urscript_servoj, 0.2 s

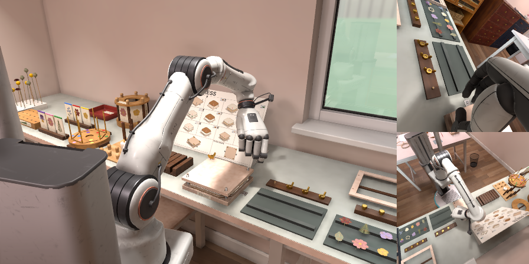R joints 13 47 65 -63 121 102, 615 -220 98, -1 2 -100, -90 -44 0, 12, tips 24 43 154, 25 90 157, 9 61 105, -14 57 94, -30 55 85. Torso joints 477. Base. Camera -449 -326 664, 88 27 -39, 29 -96 -2
servoj([0.2185, 0.8225, 1.1340, -1.0998, 2.1156, 1.7785])
rq_move(232)
set_thumb([0.024, 0.043, 0.154])
set_index([0.025, 0.090, 0.157])
set_middle([0.009, 0.061, 0.105])
set_ring([-0.014, 0.057, 0.094])
set_little([-0.030, 0.055, 0.085])
set_torso([0.477])
set_base([0.000, 0.000, 0.0000])

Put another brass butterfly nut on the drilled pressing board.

servoj([0.3011, 0.8337, 1.1249, -1.1204, 2.0679, 1.7397])
set_index([0.025, 0.090, 0.156])
set_middle([0.009, 0.062, 0.105])
set_little([-0.030, 0.055, 0.084])
set_base([0.000, 0.000, -0.0001])
